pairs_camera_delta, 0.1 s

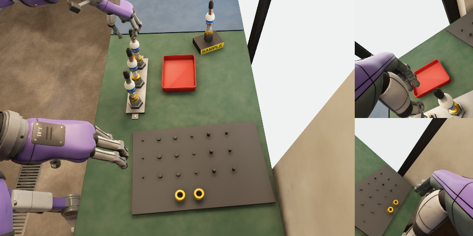R -159 69 460, 4 51 86, 98 -18 6, 96, tips 15 -12 123, 21 106 124, 4 106 125, -13 107 122. L -167 -274 842, 4 51 86, -100 9 -1, 29, tips 15 -25 124, 24 -68 126, 6 -69 125, -10 -40 65. Base. Camera 806, -4 -51 -86

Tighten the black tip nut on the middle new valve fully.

R: position x=+0 y=+0 z=+0 | L: position x=+1 y=+27 z=-12 rotation rx=-0.3 ry=-3.3 rz=-5.6 thumb thumb_x=+0 thumb_y=+0 thumb_z=+0 index index_x=+0 index_y=+0 index_z=+0 middle middle_x=+0 middle_y=+0 middle_z=+0 ring ring_x=+0 ring_y=+0 ring_z=+0
